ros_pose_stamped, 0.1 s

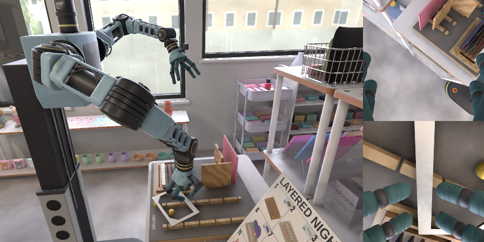R 416 -223 46, -2 4 -100, -89 -45 0, 23, tips 19 -20 109, 19 20 109, -19 20 109, -19 -20 109. L 478 186 397, 36 -42 -83, -78 -62 -3, 112, tips 19 66 131, 19 -66 131, -19 -66 131, -19 66 131. Base. Camera 352 -891 637, 8 92 -39, 99 -10 -2
right_pose: {position: {x: 0.4160, y: -0.2227, z: 0.0458}, orientation: {x: -0.852, y: 0.523, z: 0.020, w: 0.010}}
right_gripper: {position: 0.0229}
right_thumb: {thumb_x: 0.0186, thumb_y: -0.0195, thumb_z: 0.1092}
right_index: {index_x: 0.0186, index_y: 0.0195, index_z: 0.1092}
right_middle: {middle_x: -0.0186, middle_y: 0.0195, middle_z: 0.1094}
right_ring: {ring_x: -0.0186, ring_y: -0.0197, ring_z: 0.1094}
left_pose: {position: {x: 0.4784, y: 0.1863, z: 0.3966}, orientation: {x: 0.861, y: -0.420, z: 0.264, w: 0.113}}
left_gripper: {position: 0.1117}
left_thumb: {thumb_x: 0.0186, thumb_y: 0.0660, thumb_z: 0.1311}
left_index: {index_x: 0.0186, index_y: -0.0661, index_z: 0.1310}
left_middle: {middle_x: -0.0186, middle_y: -0.0661, middle_z: 0.1310}
left_ring: {ring_x: -0.0186, ring_y: 0.0661, ring_z: 0.1311}
base: {forward: 0.0000, left: 0.0000, turn_left: 0.000}

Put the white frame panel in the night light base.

right_pose: {position: {x: 0.4156, y: -0.2236, z: 0.0364}, orientation: {x: -0.852, y: 0.523, z: 0.020, w: 0.010}}
right_gripper: {position: 0.0233}
right_thumb: {thumb_x: 0.0186, thumb_y: -0.0191, thumb_z: 0.1088}
right_index: {index_x: 0.0186, index_y: 0.0196, index_z: 0.1096}
right_middle: {middle_x: -0.0186, middle_y: 0.0194, middle_z: 0.1095}
right_ring: {ring_x: -0.0186, ring_y: -0.0196, ring_z: 0.1095}
left_pose: {position: {x: 0.4783, y: 0.1862, z: 0.3967}, orientation: {x: 0.861, y: -0.419, z: 0.265, w: 0.113}}
left_thumb: {thumb_x: 0.0186, thumb_y: 0.0661, thumb_z: 0.1310}
left_index: {index_x: 0.0186, index_y: -0.0662, index_z: 0.1310}
left_middle: {middle_x: -0.0186, middle_y: -0.0662, middle_z: 0.1310}
left_ring: {ring_x: -0.0186, ring_y: 0.0662, ring_z: 0.1310}
